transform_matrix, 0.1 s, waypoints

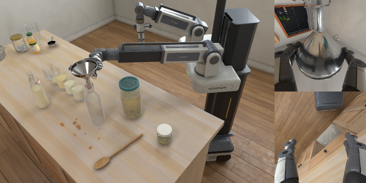R 442 -170 1056, 0 0 -100, 0 100 0, 126, tips 0 -75 146, 12 74 147, -12 74 147. L 727 459 1283, 16 94 29, -99 13 9, 112, tips 0 67 146, 12 -57 147, -12 -67 147. Camera 481 1356 1899, 1 -75 -66, -100 4 -7
right matrix: -1.000 0.000 -0.001 0.442 0.000 1.000 0.000 -0.170 0.001 0.000 -1.000 1.056; gripper: 0.126; thumb: 0.000 -0.075 0.146; index: 0.012 0.074 0.147; middle: -0.012 0.074 0.147
left matrix: -0.048 -0.987 0.155 0.727 0.300 0.134 0.945 0.459 -0.953 0.092 0.289 1.283; gripper: 0.112; thumb: 0.000 0.067 0.146; index: 0.012 -0.057 0.147; middle: -0.012 -0.067 0.147

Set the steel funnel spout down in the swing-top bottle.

right matrix: -1.000 0.000 0.000 0.441 0.000 1.000 0.000 -0.169 0.000 0.000 -1.000 1.056
left matrix: -0.038 -0.987 0.155 0.728 0.301 0.137 0.944 0.458 -0.953 0.082 0.292 1.279; gripper: 0.098; thumb: 0.000 0.055 0.149; index: 0.012 -0.048 0.148; middle: -0.012 -0.058 0.149
